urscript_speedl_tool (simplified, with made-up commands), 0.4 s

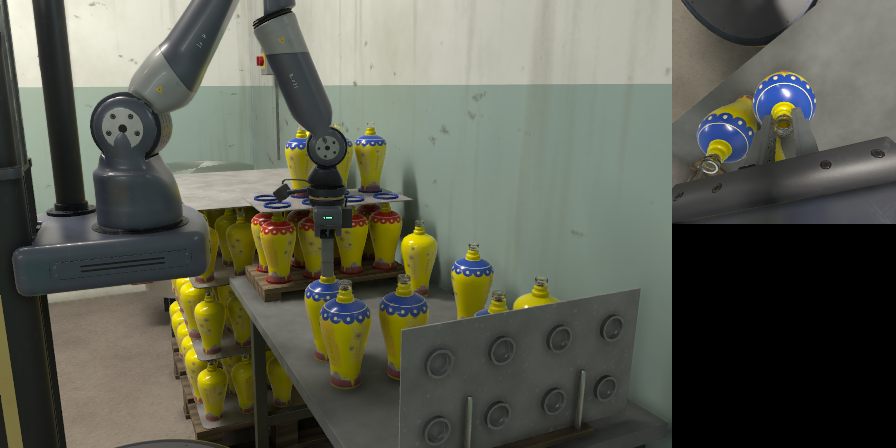R -18 326 1020, 0 100 0, -5 0 100, 20. Base. Camera 504, 0 23 97, 100 1 0

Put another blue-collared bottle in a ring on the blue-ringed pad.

speedl(in_tool([0.001, 0.006, -0.086, 0.00, 0.01, -0.01]), a=5)
rq_move(255)
set_base([0.000, 0.000, 0.000])
